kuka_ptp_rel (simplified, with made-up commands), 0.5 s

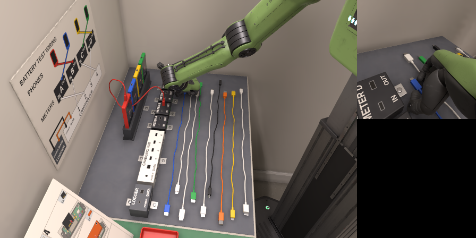R joints 9 29 39 -81 163, 245 -544 -4, 5 -32 -94, -99 -17 0, 13, tips 17 27 106, 17 66 108, 6 43 74, -10 40 66. Torso joints 923. Base. Camera 584 326 824, -23 -65 -73, -94 33 0

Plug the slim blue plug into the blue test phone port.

PTP_REL {A1 0.04, A2 0.00, A3 -0.07, A4 0.03, A5 -0.02}
GRIP(3.7)
SET_thumb({thumb_x 0.2, thumb_y 2.6, thumb_z 0.1})
SET_index({index_x 1.2, index_y -6.2, index_z -0.4})
